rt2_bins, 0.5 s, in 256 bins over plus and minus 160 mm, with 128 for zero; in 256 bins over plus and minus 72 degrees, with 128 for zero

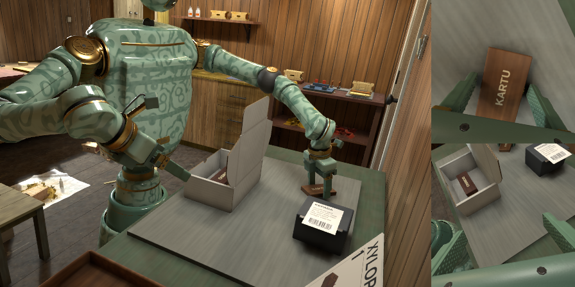R 508 -286 224, 11 75 -65, 99 -13 1, 110. L 646 239 29, 10 17 -98, 86 -51 0, 73. Base. Camera 973 -686 519, -60 71 -37, 75 66 7

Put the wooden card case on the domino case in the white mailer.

0 128 128 128 128 128 128 0 129 128 126 129 127 128 179 128 128 128
